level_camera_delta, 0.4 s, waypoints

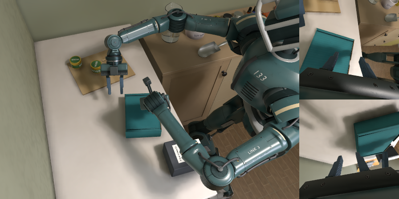R -115 847 667, 5 78 -62, 100 0 7, 40. L 57 852 615, 7 81 58, 99 -14 8, 64. Base. Camera 961, 3 80 59, 100 -4 0

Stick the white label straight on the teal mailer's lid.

R501500499500500500500 L501500500500500500500 B435520533
